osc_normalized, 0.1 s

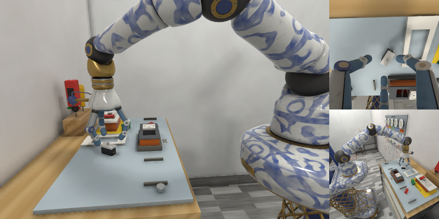R 609 -102 78, 0 0 -100, -53 -85 0, 64, tips 0 -40 146, 34 20 147, -34 20 146. Base. Camera 495 409 302, -12 -96 -27, -99 12 1

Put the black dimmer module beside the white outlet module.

[0.007, 0.009, -0.017, 0.000, 0.000, 0.000, 0.10, 0.000, 0.000, 0.000, 0.000, 0.000, 0.000, 0.000, 0.000, 0.000, 0.000, 0.000, 0.000]
